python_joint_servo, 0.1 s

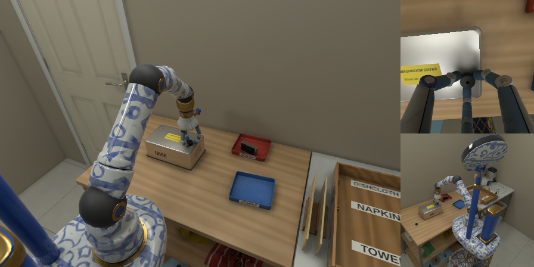R joints 1 44 9 86 -8 50 137, 590 51 119, 1 0 -100, -59 -81 -1, 27, tips 0 -21 146, 19 11 146, -19 11 147. Torso joints 591. Base. Camera -167 -409 828, 71 37 -60, 43 -90 -5
arm.servo_j([0.014, 0.766, 0.161, 1.507, -0.142, 0.869, 2.394])
arm.gripper.move(0.027)
arm.move_thumb(0.000, -0.021, 0.146)
arm.move_index(0.019, 0.011, 0.146)
arm.move_middle(-0.019, 0.011, 0.147)
torso.move(0.591)
base.move(0.000, 0.000, 0.000)

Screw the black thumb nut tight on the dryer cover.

arm.servo_j([0.013, 0.766, 0.162, 1.508, -0.145, 0.869, 2.391])
arm.gripper.move(0.032)
arm.move_thumb(0.000, -0.023, 0.146)
arm.move_index(0.021, 0.011, 0.146)
arm.move_middle(-0.021, 0.011, 0.147)
